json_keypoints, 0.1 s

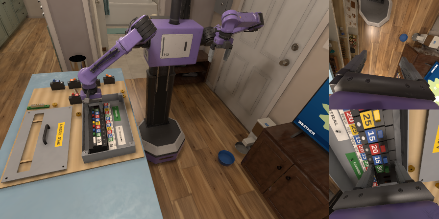R 337 -516 898, 1 0 -100, 2 -100 0, 58. L 300 196 1135, 0 0 -100, 0 100 0, 94. Base. Camera 1115 -430 1562, -70 28 -66, 30 95 9
{"right": {"points": [336.7, -515.9, 1018.2, 336.6, -477.1, 898.1, 338.1, -555.1, 898.2]}, "left": {"points": [300.4, 196.2, 1254.5, 300.4, 253.1, 1134.5, 300.5, 139.1, 1134.6]}, "base": [0.0, 0.0, 0.000]}

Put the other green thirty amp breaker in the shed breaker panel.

{"right": {"points": [335.6, -514.2, 1028.6, 335.8, -475.3, 908.5, 337.1, -553.5, 908.7]}, "left": {"points": [300.5, 197.1, 1254.5, 300.5, 253.8, 1134.4, 300.7, 139.8, 1134.6]}}
